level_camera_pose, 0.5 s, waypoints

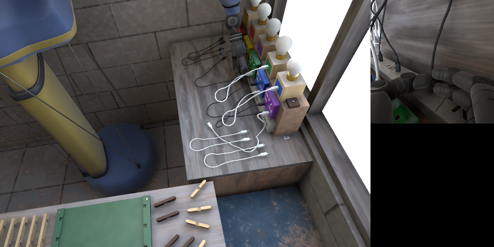R 197 867 879, 17 79 -59, -9 60 79, 4, tips 0 -15 159, 15 8 159, -15 13 160. Camera 1683, -8 81 58, 100 10 0
R549717470517579441491560579004t500500500i500500500m500500500

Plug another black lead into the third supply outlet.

R549717470517579441491561579017t500496500i500511501m500506500
